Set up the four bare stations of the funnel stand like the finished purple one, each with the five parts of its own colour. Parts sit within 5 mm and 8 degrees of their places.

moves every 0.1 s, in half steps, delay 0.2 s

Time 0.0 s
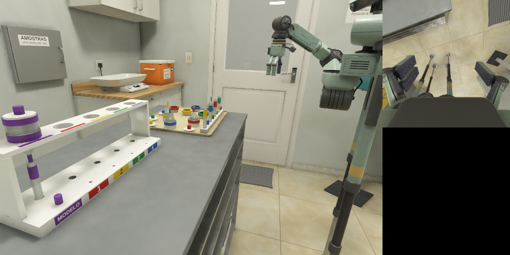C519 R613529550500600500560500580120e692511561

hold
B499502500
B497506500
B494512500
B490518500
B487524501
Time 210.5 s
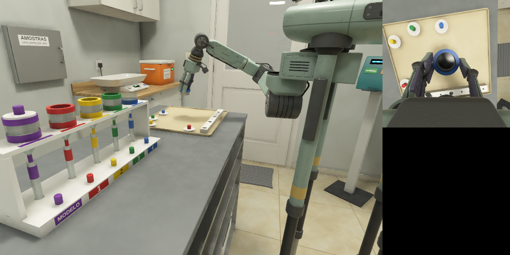C519 R494546544469594515544500590057e595530537

R458452410500480500500
R457454407498480500500
R459458408498480500500
R457458405500480500500
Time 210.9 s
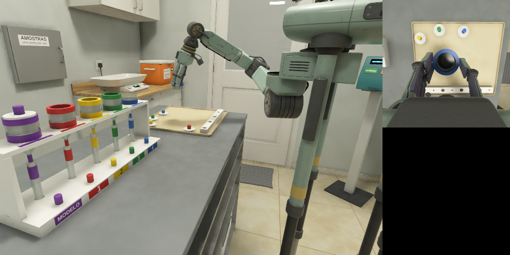C519 R486536525468594511531499595057e585522536

R457460405500480500500
R457462407500480502500
R457464405500480502500
R457468405500482500500
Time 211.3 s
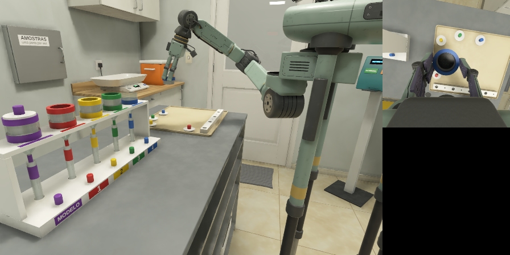C519 R477527505467594506516500599057e571514532

R457470403500482500500
R457474403498482502500
R455478399498480502500
R455484403500482500500
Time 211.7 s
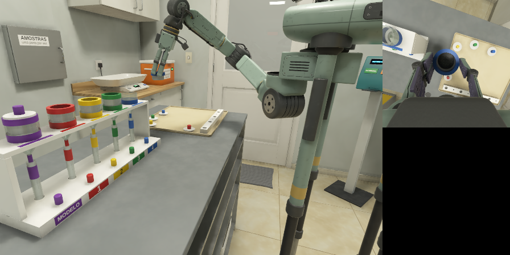C519 R468520485467594501503499600057e557508526

R455488401500482500500
R454494397500482502500
R455504401500484502500
R459518408500484502500
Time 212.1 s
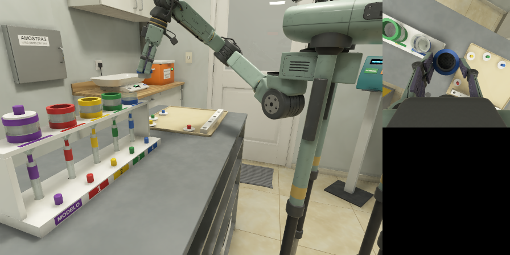C519 R458517464467594497489500599057e543503516

R465532422500486500500
R478540452500490500500
R488540475498494502500
R497528492498496502500
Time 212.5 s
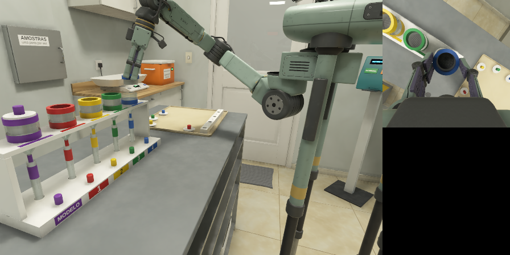C519 R450522446468594494479499598057e531502506

hold
hold
hold
R500502502
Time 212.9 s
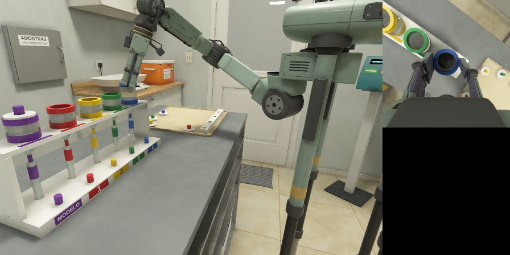C519 R449526444467594492477500597057e529505506

R498506502500502498500
R498516502
R500522500
R500526500
R500522500
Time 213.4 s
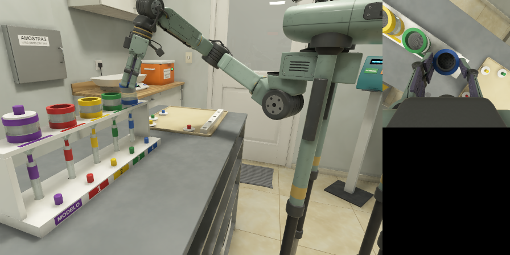C519 R449528444468594492477500597057e528506506

R500514500
hold
hold
hold
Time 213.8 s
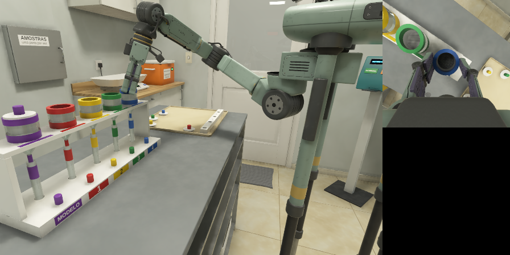C519 R449532444468594492477500597057e528508508

R500500500500500500515
hold
hold
hold
hold
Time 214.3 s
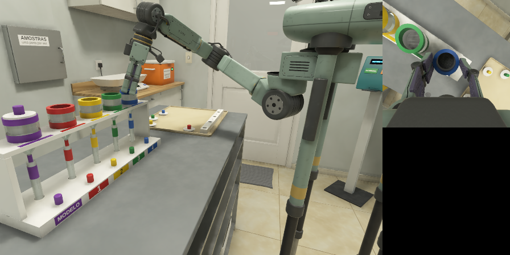C519 R449532444468594492478500597062e528508508

hold
R502488502
R506466503
R508452519
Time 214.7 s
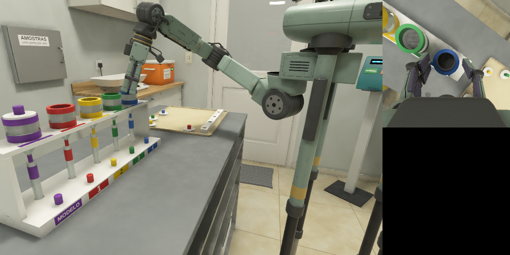C519 R449532444468594492477500597072e528508508

R510452543500502500500
R511470573500506500500
R511494593500506500500
R512518608500506500500
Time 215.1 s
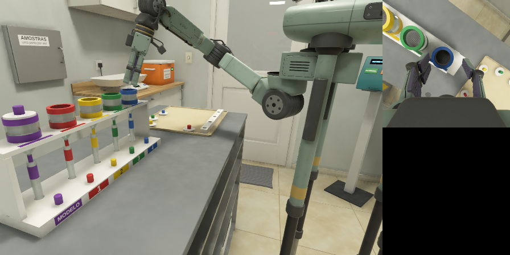C519 R450524449468594493478500598072e531505508

R510536605500506500500
R509552599502508500500
R507562591502508500500
R508570585500508500500
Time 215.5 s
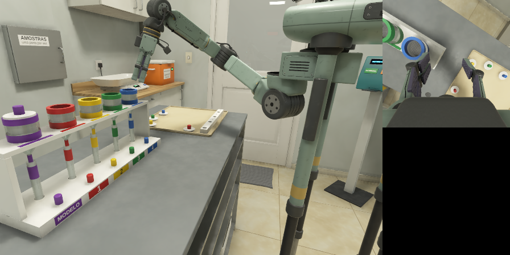C519 R453526469467594494482500598072e540509518

R508576583500506500500
R507580577500506500500
R507586573500506500500
R506588565500506500500e534558527
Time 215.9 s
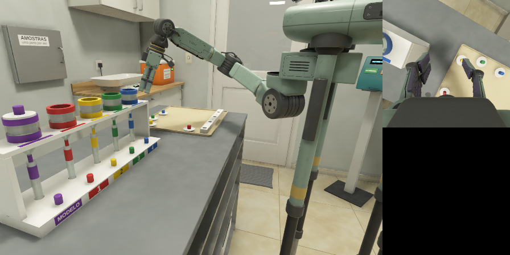C519 R454540488467594496488500599072e549519527

R507592557502506500500e530558523
R504584543502506500500
R502568524500504500500
R501544512
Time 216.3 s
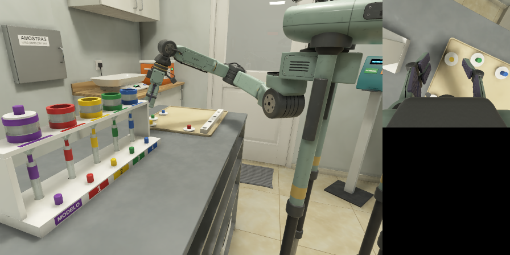C519 R456559502466594497492500600072e557531533

R502520502500502500500
R500502500
hold
hold
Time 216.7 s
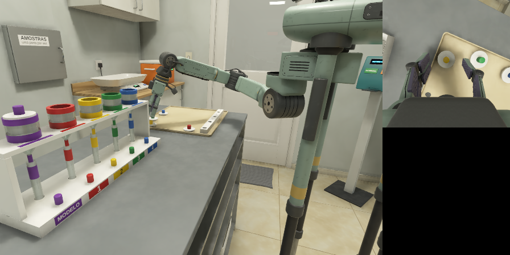C519 R456569505466594498494500600072e559536534

R500520500500500500466
R500538502500500502500
R500546502
R500538502
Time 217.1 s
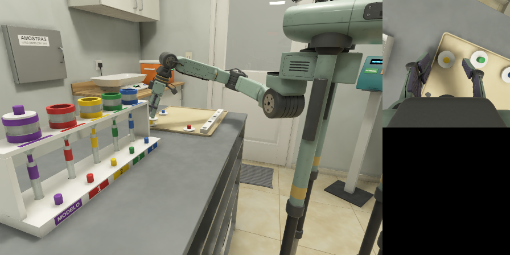C519 R456570505466594498494500600072e559537534

R500522500
hold
hold
R500500500
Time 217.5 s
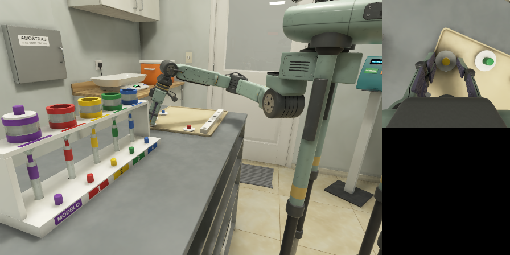C519 R456578505465594498494500600044e561541535

R500500500500500500471
hold
hold
hold
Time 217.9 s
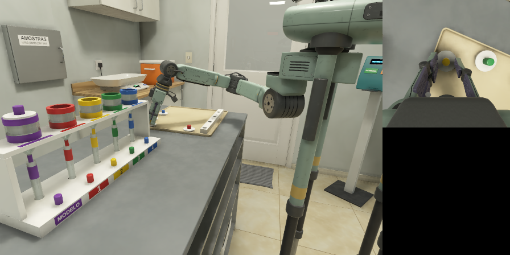C519 R456578505465594498494500600037e561541535

hold
hold
hold
hold
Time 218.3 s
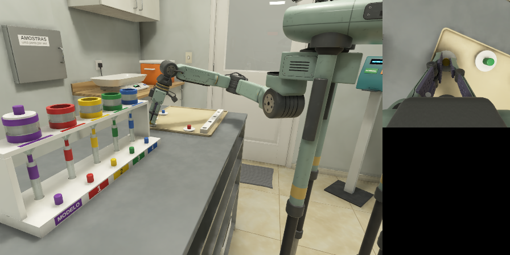C519 R456578505465594498494500600016e561541535

R500496500
R498480498
R497458492
R488440475
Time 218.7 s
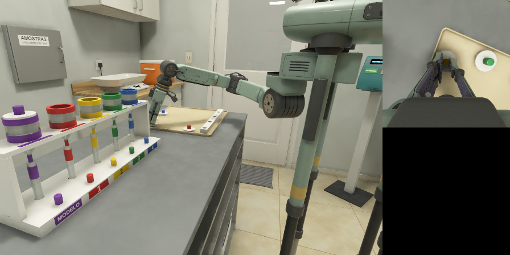C519 R456578505465594498494500600016e561541535

R480428456
R474420439
R472418435
R472416431
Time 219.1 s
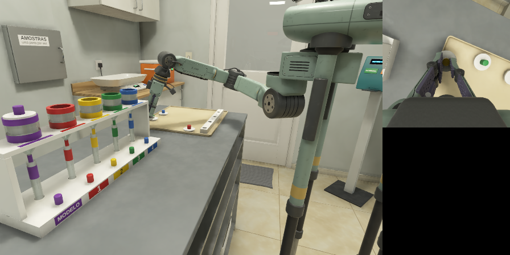C519 R454566500465594498494500600016e556534533

R473418429500498500500
R475422427500492500500
R475422423500488500500
R475424423500486500500
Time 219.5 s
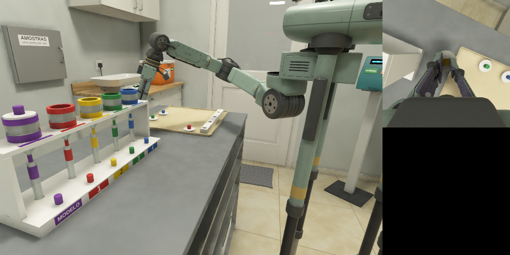C519 R447547484466594498493500600016e542520523

R474424419500484502500
R476428417500484502500
R478430416500484500500
R480436414500484500500
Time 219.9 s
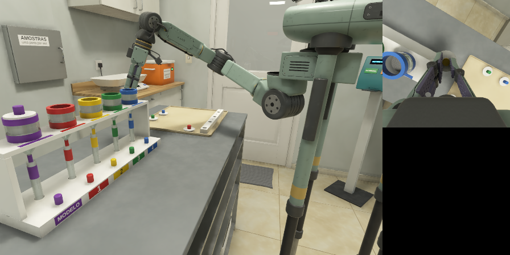C519 R443533470466594495484500599016e534513515

R480438410500484502500
R481442406500484502500
R481446404500484500500
R483454402500484500500
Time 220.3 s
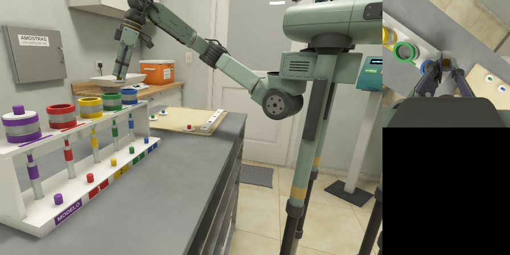C519 R438519452467594491473500596016e524504501

R486460398500484502500
R490470395500484502500
R492482391500486502500
R494502395500488502500
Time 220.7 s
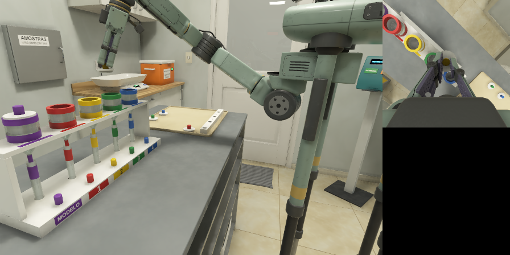C519 R435509431469594487461500592016e516498484

R495524403500490502500
R497550421
R501568444
R501568470498500500500
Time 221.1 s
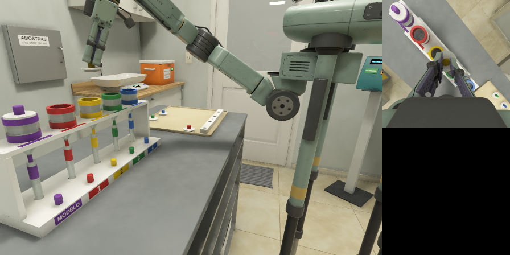C519 R433508409469594484453499588016e511498468

R501558488
R500534498
hold
R502500500
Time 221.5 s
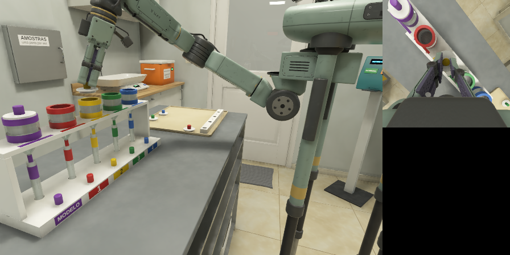C519 R433523401469594484453500588016e508504471

hold
hold
R500502502
R500502504
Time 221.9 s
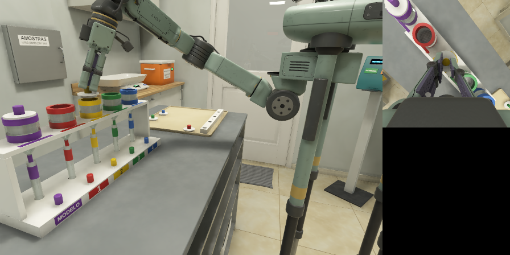C519 R433523401469594484453500588016e508504471

R500504504
R500506504
R500512502
R500518500
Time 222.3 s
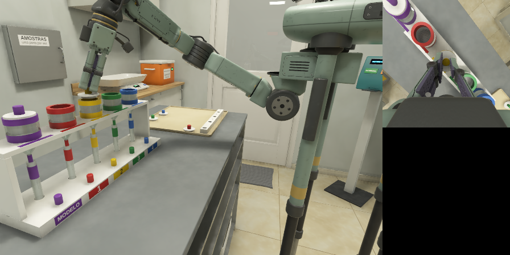C519 R433524401469594484452500588016e508504471

R500514500
hold
hold
R500500500
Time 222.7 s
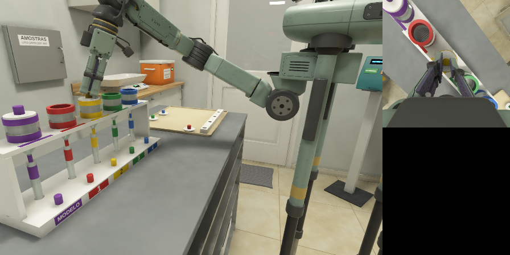C519 R433527402469594484453500588016e508506473

R500500500500500500522
hold
hold
hold
hold
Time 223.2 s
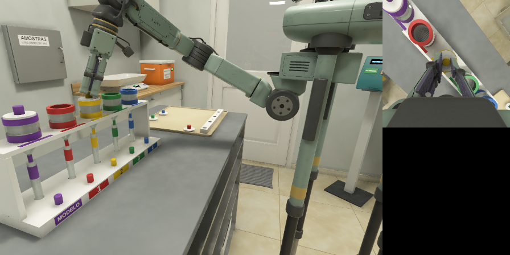C519 R433527402469594484453500588021e508506473

hold
R500496500
R504478502
R509458507500502500500
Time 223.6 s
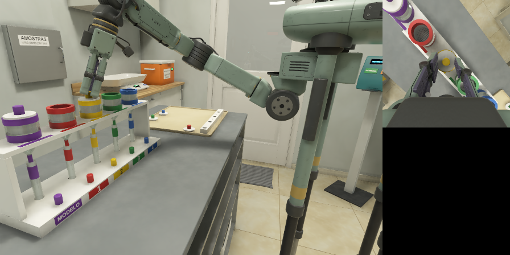C519 R433527402469594484453500588038e508506473

R524450524e511490513
R540458546500504502500e510506541
R552476569498506502500e521514574
R562494582498506502500e533514592
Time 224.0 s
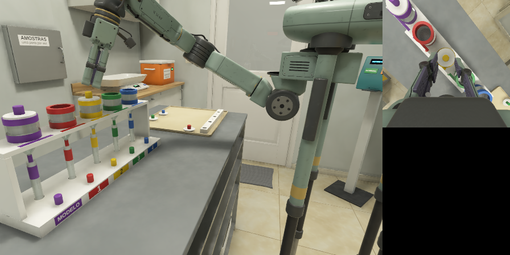C519 R436519404469594484453500588038e509503473

R566510587500506500500
R566518587500506500500
R566528587500506500500
R564532584500506500500e562522590
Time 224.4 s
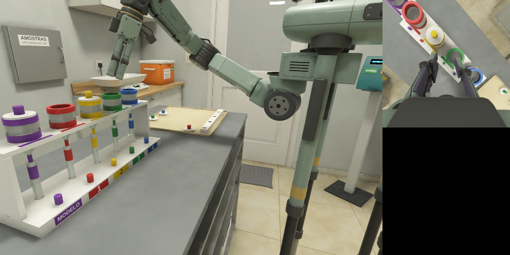C519 R448517419467593484457500590038e516506491

R562538582500506500500e568522585
R562542582500506500500e569534581
R562546584498506500500e569546577
R562548582498508500500
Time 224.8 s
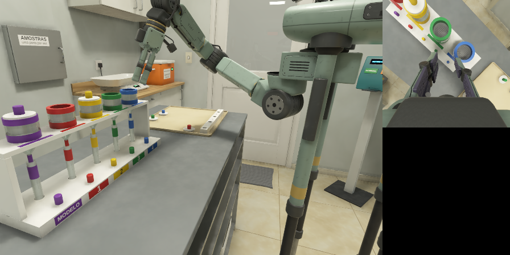C519 R461523437464592486461499592038e529511510

R563550580500508500500
R561550578500506500500
R559554578500506500500
R557556576500506500500
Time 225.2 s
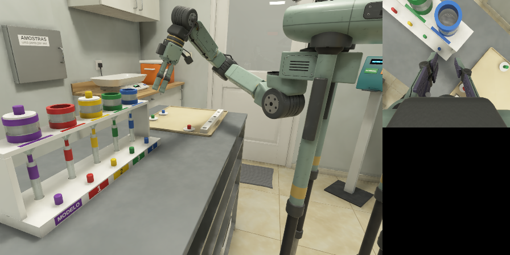C519 R474533454462592487466500594038e544521525

R557560576500506500500
R555560574500506500500
R553564571500506500500
R550566567500506500500
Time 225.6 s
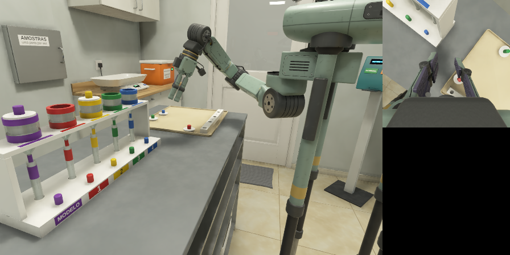C519 R486544470460591488470500596038e562535535

R546572561500506500500
R539574552500506500500
R527562535
R512546517
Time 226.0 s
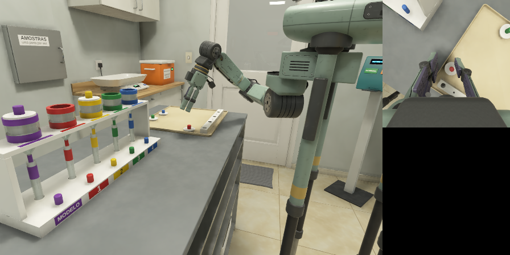C519 R497559484459591489475500597038e582551538

R503526506500502498500
hold
hold
hold
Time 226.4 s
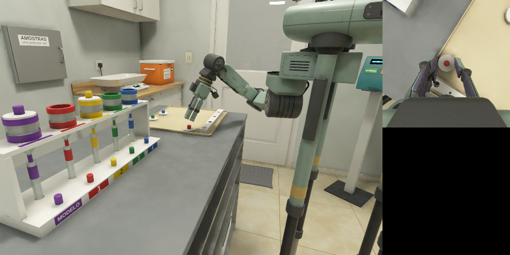C519 R501569489459591490476500597038e591561537

R500520500
R502538500
R502544500e511538491
R500536502
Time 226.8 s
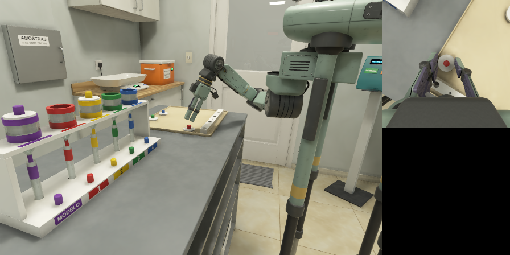C519 R501570489459591490477500597038e591562537

R500522500
R500508500
hold
hold
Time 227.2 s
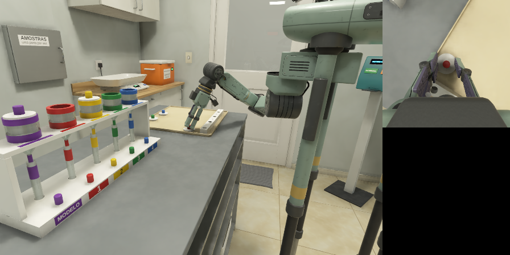C519 R501578489459591490477500597038e593568535

R500500500500502500471
hold
hold
hold
hold
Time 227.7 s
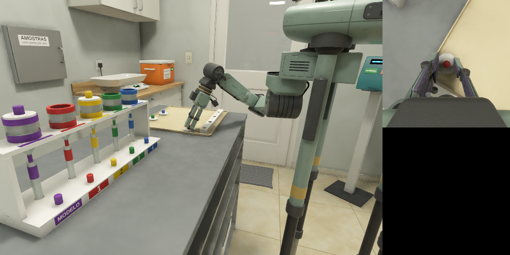C519 R501578489459591490478500597030e593568535

hold
hold
hold
hold
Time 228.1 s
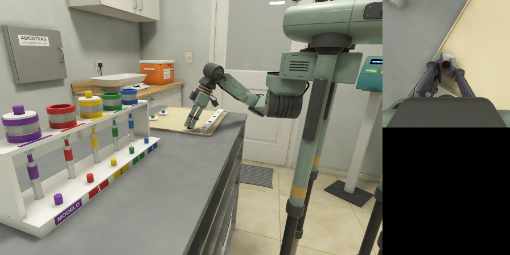C519 R501578489459591490478500597016e593568535

hold
R498486498
R495460491
R486436479
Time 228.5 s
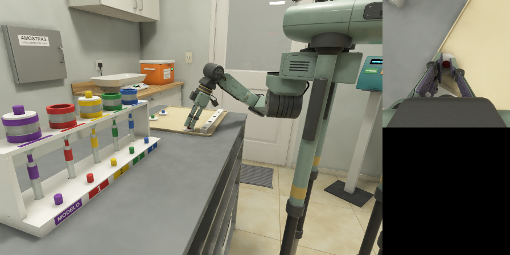C519 R501578489459591490478500597016e593568535

R474420461
R463418448
R456416438
R454422433500498502500
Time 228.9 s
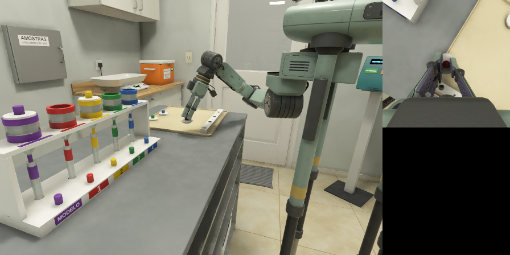C519 R497564484459591491478500597016e585557538

R451426429
R449428425
R447432423
R445438420
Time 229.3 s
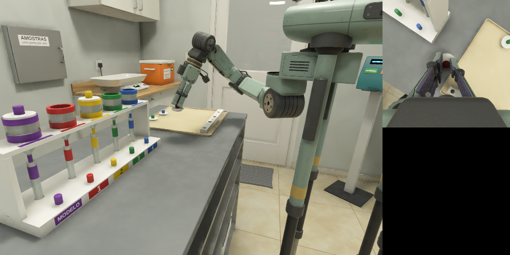C519 R487547469459591491477500597016e565539536

R443442420
R443444420500498502500
R444446416500496502500e422448436
R442448414500494502500
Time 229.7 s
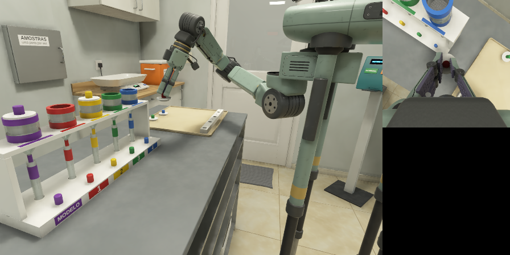C519 R476534453459591491477500597016e547522527

R440452414500494502500
R440456416500494502500
R440458414500494502500
R440462412500494502500
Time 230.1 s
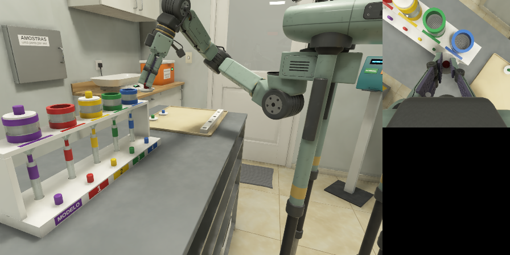C519 R463524435460591489473500596016e531511512

R438464412500494502500
R436468412500494502500
R436472412498494502500e453486401
R436476410498494502500e446506390
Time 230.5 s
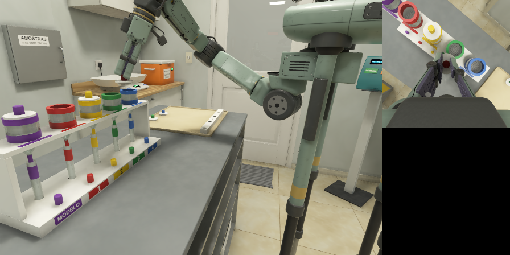C519 R451515416461591488469500595016e519503494

R434482409500494502500e453510385
R435492407502494502500
R435500405500494502500
R440518414500494502500
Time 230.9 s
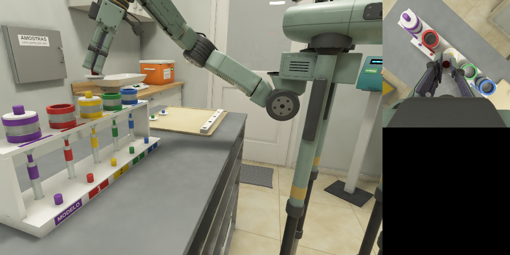C519 R437511397462591485465500594016e509502470

R448540433
R464554456500496502500
R480558480
R492546495500498502500
